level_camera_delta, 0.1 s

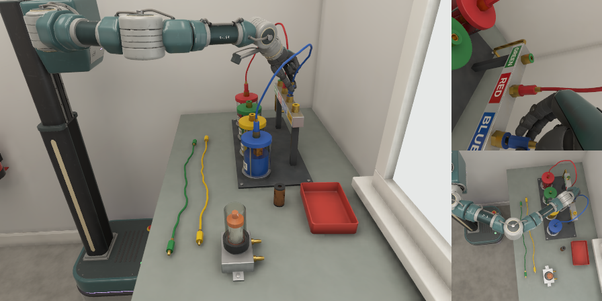R 195 317 956, 48 86 -17, 24 5 97, 10, tips 13 32 124, 24 58 125, 6 57 125, -10 40 61, -21 40 56. Base. Camera 1356, -2 49 87, 100 5 0

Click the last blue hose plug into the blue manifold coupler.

R497504499511501516490t503515496i499493497m500495498r500500497l501501498 B500500500
